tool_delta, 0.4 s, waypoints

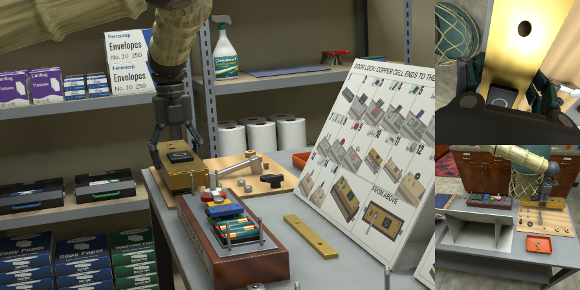R -118 319 1358, 0 100 0, 98 0 21, 82. Camera 381, -2 21 98, 100 8 0

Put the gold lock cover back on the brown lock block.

R370506401500500500490
